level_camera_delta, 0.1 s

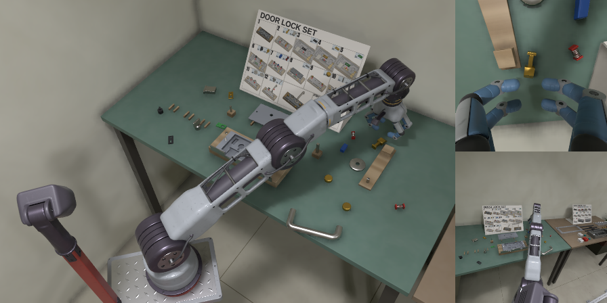R 408 1093 951, 9 99 10, -73 0 69, 31, tips 18 -24 131, 18 23 131, -18 23 131, -18 -23 131. Base. Camera 1143, -8 77 63, 100 10 0

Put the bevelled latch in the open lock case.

R503514500500499500500t500500500i500500500m500500500r500500500 B500500500
